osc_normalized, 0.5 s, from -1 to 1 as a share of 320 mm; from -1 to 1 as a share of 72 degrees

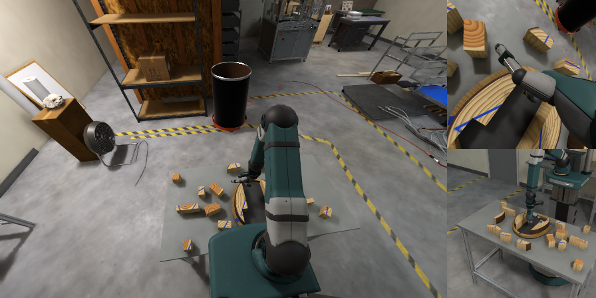R 407 -38 111, -60 3 -80, 80 -4 -60, 0, tips 111 55 55, 22 51 76, 5 52 80. Base. Camera 16 163 976, 65 -8 -76, -12 -99 0

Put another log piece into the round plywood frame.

[0.012, -0.003, 0.011, 0.000, 0.000, 0.000, 1.00, 0.005, -0.005, -0.005, 0.000, 0.000, 0.000, 0.000, 0.000, 0.000, 0.000, 0.000, 0.000]
